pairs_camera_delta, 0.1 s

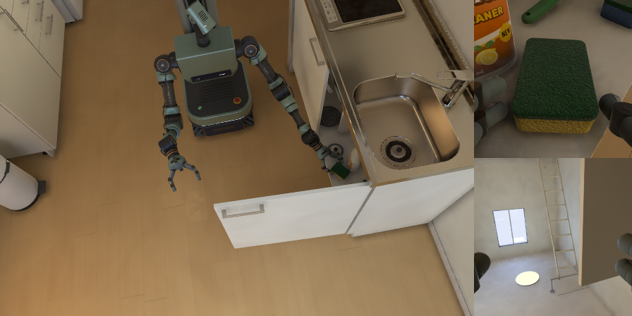R -236 114 1721, 45 79 -43, 89 -44 12, 105, tips 0 -62 146, 12 61 146, -12 61 147. L 577 51 2164, 68 73 8, -70 67 -25, 77, tips 0 47 146, 12 -46 146, -12 -46 147. Camera 2041, -11 -44 -89

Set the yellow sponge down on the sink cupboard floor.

R: position x=+0 y=+0 z=+0 grip=-1 thumb thumb_x=+0 thumb_y=+0 thumb_z=+0 index index_x=+0 index_y=+0 index_z=+1 middle middle_x=+0 middle_y=+0 middle_z=+0 | L: position x=+0 y=+0 z=+0 grip=-5 thumb thumb_x=+0 thumb_y=-4 thumb_z=+0 index index_x=+0 index_y=+4 index_z=+0 middle middle_x=+0 middle_y=+4 middle_z=+0
